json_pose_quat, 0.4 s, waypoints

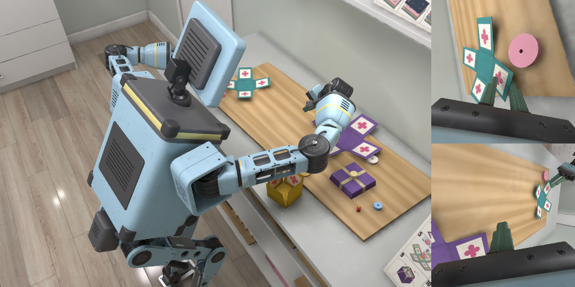R 629 -78 128, -11 64 -76, -14 75 65, 0. L 524 381 41, 58 -41 -71, -57 42 -71, 24. Base. Camera -311 -1058 1267, 33 63 -70, 84 -54 -8
{"right": {"position": [0.629, -0.078, 0.128], "rotation": [0.028, 0.086, -0.935, -0.342], "gripper": 0.000}, "left": {"position": [0.524, 0.381, 0.041], "rotation": [0.177, -0.417, 0.824, -0.340], "gripper": 0.024}, "base": [0.000, 0.000, 0.000]}

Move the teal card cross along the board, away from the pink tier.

{"right": {"position": [0.629, -0.079, 0.128], "rotation": [0.027, 0.086, -0.935, -0.342]}, "left": {"position": [0.524, 0.382, 0.041], "rotation": [0.178, -0.417, 0.824, -0.340], "gripper": 0.000}, "base": [-0.001, 0.000, 0.000]}
